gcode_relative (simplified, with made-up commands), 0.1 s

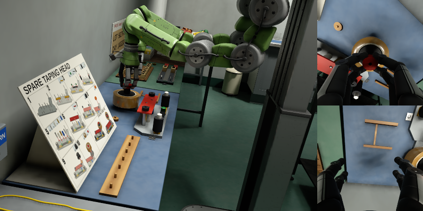R 555 -197 130, 0 0 -100, -13 99 0, 116, tips 19 -67 147, 18 66 147, -18 66 147, -18 -66 147. L 554 13 107, 0 0 -100, 54 -84 0, 10, tips 19 13 146, 18 -13 146, -18 -14 146, -18 15 146. Base. Camera 320 1301 525, 6 -93 -35, -99 -12 13

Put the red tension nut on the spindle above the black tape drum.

T1 G91 G1 X0.3 Y0.1 Z-0.2
T2 G91 G1 X0.1 Y-0.3 Z-0.1 A-0.5 B-0.1 C-11.4 S0.0
